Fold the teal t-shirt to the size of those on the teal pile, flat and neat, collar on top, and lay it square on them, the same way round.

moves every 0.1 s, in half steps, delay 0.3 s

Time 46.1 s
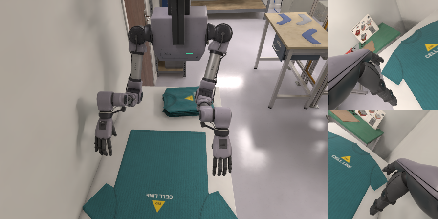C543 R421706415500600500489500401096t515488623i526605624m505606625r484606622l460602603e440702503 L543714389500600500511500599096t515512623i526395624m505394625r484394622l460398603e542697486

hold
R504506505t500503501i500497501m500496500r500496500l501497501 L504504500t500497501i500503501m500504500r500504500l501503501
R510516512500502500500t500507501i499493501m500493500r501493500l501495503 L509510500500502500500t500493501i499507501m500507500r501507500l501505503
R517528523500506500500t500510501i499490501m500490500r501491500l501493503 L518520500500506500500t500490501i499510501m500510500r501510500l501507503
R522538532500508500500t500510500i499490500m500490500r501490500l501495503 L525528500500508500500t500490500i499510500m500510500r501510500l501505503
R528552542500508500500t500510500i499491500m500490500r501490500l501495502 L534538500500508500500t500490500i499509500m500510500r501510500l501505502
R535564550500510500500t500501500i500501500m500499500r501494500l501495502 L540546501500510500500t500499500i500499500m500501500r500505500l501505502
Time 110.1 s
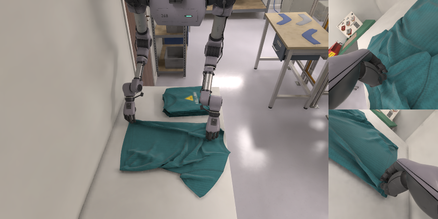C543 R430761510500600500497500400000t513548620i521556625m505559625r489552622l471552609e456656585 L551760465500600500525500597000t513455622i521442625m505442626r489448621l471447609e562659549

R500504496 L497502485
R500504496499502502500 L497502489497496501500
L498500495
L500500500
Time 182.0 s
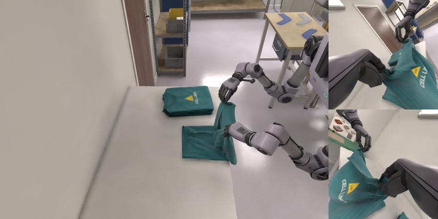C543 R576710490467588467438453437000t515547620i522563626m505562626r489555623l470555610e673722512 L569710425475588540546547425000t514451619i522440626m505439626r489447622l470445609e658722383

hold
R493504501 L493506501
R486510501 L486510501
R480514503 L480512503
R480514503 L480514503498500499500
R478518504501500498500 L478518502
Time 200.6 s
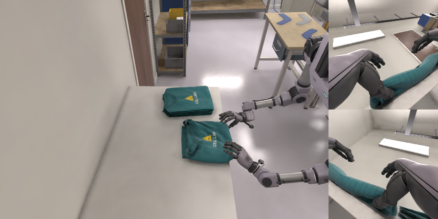C543 R577754482415531457472405486076t515501624i525592625m505592625r485592622l462592608e693722511 L573754435426531560524595480076t515499624i525408626m505408625r485407622l462408608e679722380

hold
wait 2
R498500499504500497500 L499500502497502496500
R496498498506500492500t500501500i500499500m500499500r500499500l500499500 L496500503494500490500t500499500i500501500m500501500r500501500l500501500
R497498496507500488500t501504500i500498500r500496500l501496501 L496500503492500489500t500497500r500504500l501503501
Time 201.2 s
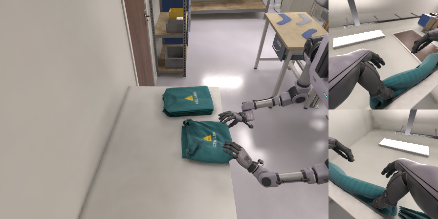C543 R577754482415531457472405486076t515501624i525592625m505592625r485592622l462592608e692722511 L573754435426531560524595480076t515499624i525408626m505408625r485407622l462408608e679723380

R496500498507500488500t500501500r500499500l500499500 L498500504492500489500t500489501i500504501m500503500r500505500l501505501
R496502498507500488500t500503500i500496500m500496500r500497500l500498501 L499502502492500489500t500497500i500502500r500502500l501503501
R498504499507500488500t500508500i500496500m500498500r500496500l501496501 L497504501491500491500t500498500i500503500m500505500r500503500l501503500
R500506500507502488500t501523498i499489500m500494499r500495500 L499506502489500490500t500499499i500501499m500505499r500504500l501503500
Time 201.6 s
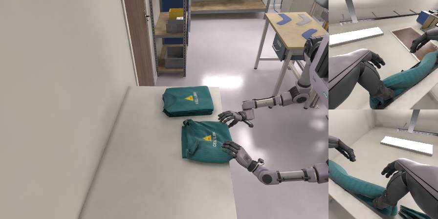C543 R576754482417537458467407483074t515503624i525591625m505592625r485591622l463590608e694722511 L572754435429537559529593476074t515498624i525408626m505409625r485409622l463409608e681722381

R500506500507502488500t500501500i500498500m500498500r500498500l501497500 L500504500490500488500t500497500i500504500m500505500r500505500l501504500
R500506500507500488500t500496500i500498500m500495500r500497500l501496500 L500504500492500489500t500496500i500504500m500505500r500505500l501504500
R500504500507500488500t500496500i500497500m500495500r500495500l501496500 L500504500491498491500t500495500i499506500m500505500r500505500l501505500
R500504500505500491500t500504500m500495500l501496500 L500506500493498492500m500505500r500505500l501505500
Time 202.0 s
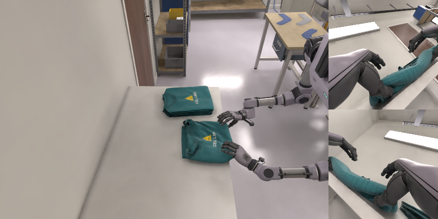C543 R576755481421546460459411479058t515513624i524585625m505588625r486586622l464585610e697722509 L572755436432546557536589470065t515492625i524412626m505414625r486414622l464415609e683722382

R502504501504502493500i500495500m500494500r500495500l501497500 L501506498494500494500t500495500i500505500m500505500r500505500l501505500
R504504502t500504500i500495500r500495500l501496500 L502504496t500496500i500505500m500505500r500505500l501505500
R504504502t500505500i500495500m500494500r500495500l501495500 L504504497t500495500i499506500m500505500r500505500l501505500
R505506503i500495500m500495500r500495500 L505506498i500505500m500505500r500505500l501505500
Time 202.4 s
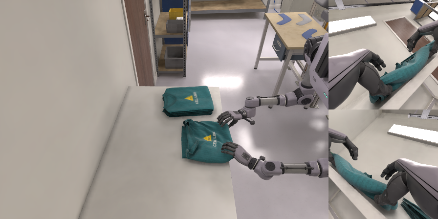C543 R576757482425554462452416475053t515513624i524580625m505582625r486581622l465581610e698722506 L572757436435554554542584466053t515487624i524418626m505420625r486420622l465421609e686722385

R505506503t500505500i500495500m500494500r500495500l501496500 L505506498t500495500i499506500m500505500r500505500l501505500
R504506502t500507500i500495500m500495500r500495500l501496500 L505506496t500493500i499506500m500505500r500505500l501505500
R504506502t500505500i500495500m500494500r501494500l501495500 L505506496i499507500m500505500r500505500l501505500
R504504502t500506500i500495500m500495500r500495500l501496500 L504504497t500493500i499506500m500505500r500505500l501505500
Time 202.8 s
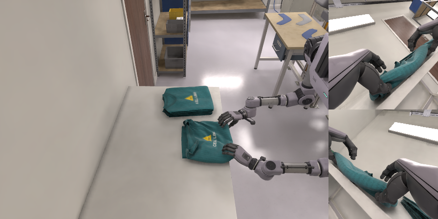C543 R577758482426556463450417475041t515518624i523574625m505575625r487575622l466575610e699722506 L573758435436556553543583464042t515482624i523425626m505427625r487426622l467427609e686722385

R505504503t499505500i499495500m500494500r501494500l501495500 L504504497i499506500m500505500r500505500l501505500
R505506503t499507500i499495500m500495500r500495500l501495500 L504506497t500495500i499506500m500505500r500505500l501505500
R504506500t500504500i499494500m500495500r500495500l501495500 L504506497t500495500i499506500m500505500r500505500
Rt500504500i500495500m500495500r500495500l501494500 Lt500495500m500504500r500504500
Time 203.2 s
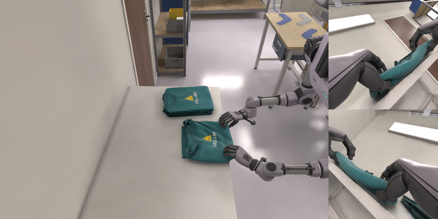C543 R578759482425556463450417475028t516525624i522568625m505568625r487568622l467570610e700722507 L574759434436556553543583464027t515475625i522433626m505433625r487433622l468434609e687722384

Rt501505499i500497499m500499500r500495500l501495500 Lt499495500
Rt502523492i499489496m500495498r501494500l501494500 Lt501483494i499510496m500504498r500505500l501504500
Rt504537483i498481492m500490496r500495500l501495500 Lt503468486i498519492m500509496r501507500l501507500
Rt505538478i498479490m500489495 Lt506460477i498525489m500513495r501507500
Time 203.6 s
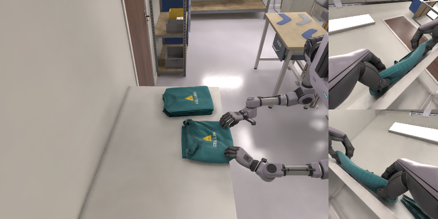C543 R579760483425556463450417475016t515530625i522561626m505561625r488562622l469563610e700722507 L575760434436556553543583464015t516469625i522439626m505439625r488439622l469439609e687722383

Ri498478490m500490495r500496499 Lm500512495
Rt506536478m500489495l500498500 Ll500502500
Rt506537478i498477490r500495499 Lt506461477i498525488m500512494r501509496l501502500
Rm500488495l500498500 Lm500513494l501503500
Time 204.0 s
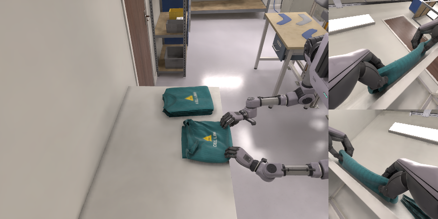C543 R579760483425556463450417475004t515539623i521558624m505558624r488558623l470557610e700722507 L575760434436556553543583464005t515462623i521443625m505442624r488444623l470445609e687722383

Rt506538477i498476489m500487495r501492496l500498500 Lt507460477i498526488
Ri498476489r501491496 Lt507460476m500513494
Ri498475489l500498499 Lt507459476i498526487l500501500
Rr500494498 Li498527487m500513494l500501500
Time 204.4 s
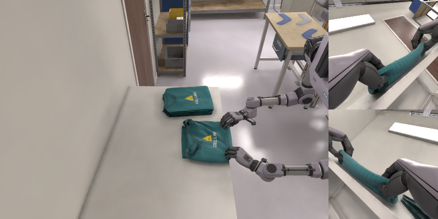C543 R579760483425556463450417475003t515540623i521558625m505558625r488557623l470555610e700722507 L575760434436556553543583464004t515462623i521444626m505443625r489446622l471448609e687722383

Rt506540476i498475488m500487494l500499500
Ri498475488 Lm500514494l500501500
Rl500499500 Lt507458475l500501500
Ri498474488 Li498527486
Lt507457475m500514493l500501500
R502500501m500487494
Rt506541476i498474487l500499500
hold
Rr500494497 Li498528486
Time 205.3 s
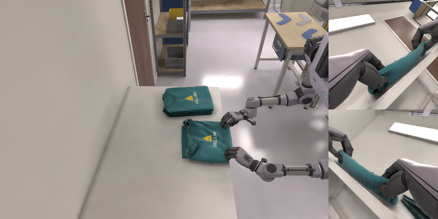C543 R579760483425556463450417475003t515539623i521557626m505556625r489555622l471552609e700722507 L574760434436556553543583464003t515463624i521445626m505444625r489447622l471451609e687722383

Rt506542475m500486493
Ll500501500
hold
Lm500515493
R500496500500498500500 L498496499501500498500
R498488499501496498500 L498488499500502496500t507456474
R496482500500496496500 L496482498
R496478500500496496500 L494478499499502497500
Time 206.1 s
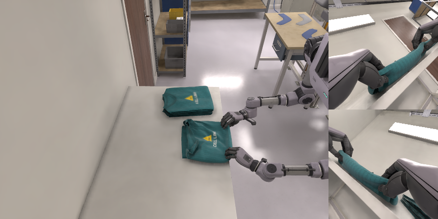C543 R579760483426556463450417475003t515539623i521557626m505556625r489554621l471551609e700722507 L574760434436556553543583464003t515463624i521445626m505444626r489447622l472452609e687722383

R496478500500496496500 L494478499498504495500
R495476502500496496500 L494476499498504495500
R493474501498496495500 L492474498498504495500
R490472502498498495500 L489472499498504495500
